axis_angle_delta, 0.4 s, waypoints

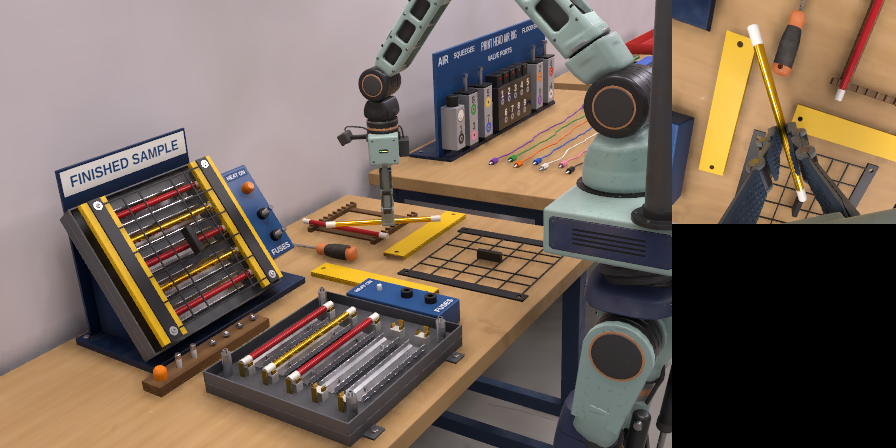R 506 28 109, 1 0 -100, 56 -83 1, 11. Base. Camera -433 1346 714, 59 -72 -36, -79 -61 -8

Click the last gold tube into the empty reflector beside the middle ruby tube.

position: -8.0 11.9 1.7; rotation: 0.00 0.02 1.00 21.2; gripper: 0.0
base: 0.0 0.0 0.0
